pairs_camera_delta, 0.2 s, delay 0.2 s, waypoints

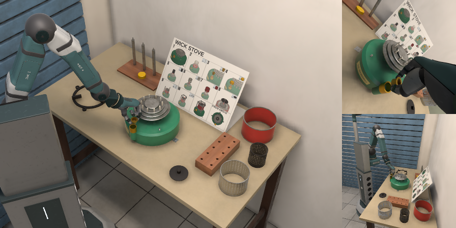R -159 25 1819, 13 80 59, 84 -41 37, 8, tips 15 31 124, 15 64 125, 7 44 67. Base. Camera 1427, 0 -71 -70

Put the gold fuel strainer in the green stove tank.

position x=+2 y=+10 z=+5 rotation rx=-0.2 ry=+0.4 rz=+0.2 grip=-8 thumb thumb_x=+1 thumb_y=+5 thumb_z=-1 index index_x=+0 index_y=-5 index_z=-1 middle middle_x=+0 middle_y=+0 middle_z=+0 | base forward=+0 left=+0 turn_left=+0.0
